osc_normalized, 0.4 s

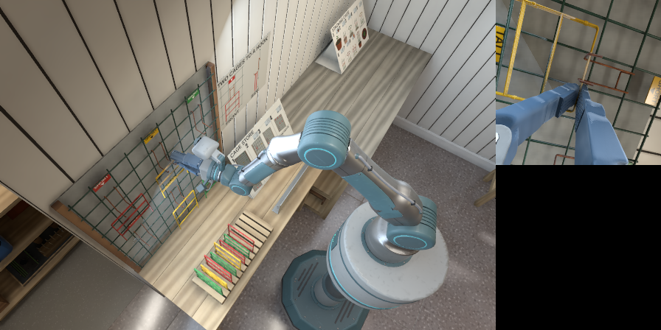R 762 198 543, 97 22 0, 0 0 100, 2. Base. Camera 254 536 1467, 27 -42 -87, -82 -57 2

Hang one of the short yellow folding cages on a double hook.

[0.000, 0.004, 0.019, 0.000, 0.000, 0.000, 0.61, 0.000, 0.000, 0.000]
